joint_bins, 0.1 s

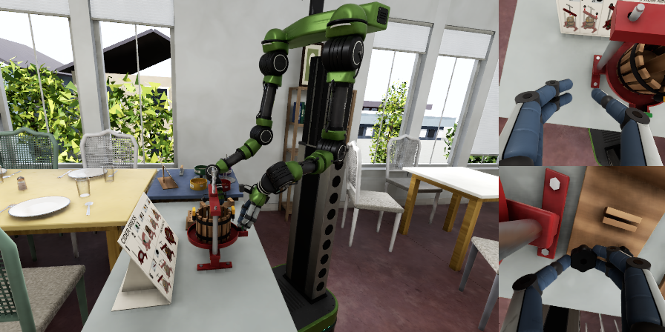R joints 1 1 62 41 -71 70, 413 -162 773, 0 -2 -100, 4 -100 2, 29, tips 0 -23 144, 12 24 146, -12 23 146. L joints 14 -9 97 45 -89 46, 480 208 942, 48 -11 -87, -31 -95 -5, 27, tips 0 23 145, 12 -22 147, -12 -21 146. Torso joints 819. Base. Camera 900 920 1386, -51 -82 -27, -86 51 5

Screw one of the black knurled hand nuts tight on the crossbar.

129 125 135 128 125 128 29 128 128 128 128 128 128 128 128 128 128 128 128 128 128 128 56 128 128 128 128 128 128 128 128 128 128 128 128 128
